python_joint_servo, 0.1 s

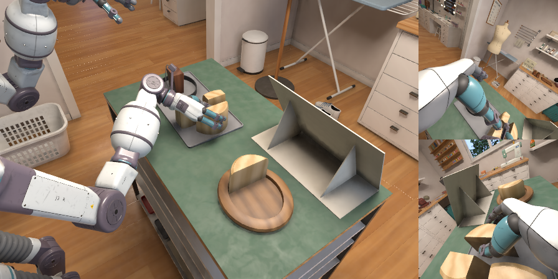R joints 39 -1 -31 89 -53 -99 139, 776 -121 85, 79 -21 -58, -26 -97 0, 66, tips 21 15 153, 30 101 155, 5 101 154. L joints 46 27 -7 137 25 -96 90, 649 177 420, 52 -63 -57, -77 -64 1, 119, tips 21 14 152, 30 -130 154, 6 -130 154. Torso joints 526. Base. Camera 162 -718 779, 50 51 -70, 71 -70 0
right.servo_j([0.687, -0.019, -0.535, 1.554, -0.919, -1.729, 2.433])
right.gripper.move(0.066)
right.move_thumb(0.021, 0.015, 0.153)
right.move_index(0.030, 0.101, 0.155)
right.move_middle(0.005, 0.101, 0.154)
left.servo_j([0.802, 0.478, -0.128, 2.397, 0.441, -1.680, 1.564])
left.gripper.move(0.119)
left.move_thumb(0.021, 0.014, 0.152)
left.move_index(0.030, -0.130, 0.154)
left.move_middle(0.006, -0.130, 0.154)
torso.move(0.526)
base.move(0.000, 0.000, 0.000)

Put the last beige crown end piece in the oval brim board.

right.servo_j([0.686, -0.018, -0.534, 1.555, -0.918, -1.729, 2.432])
right.gripper.move(0.062)
right.move_thumb(0.021, 0.019, 0.153)
right.move_index(0.029, 0.097, 0.155)
right.move_middle(0.005, 0.098, 0.154)
left.move_thumb(0.021, 0.013, 0.152)
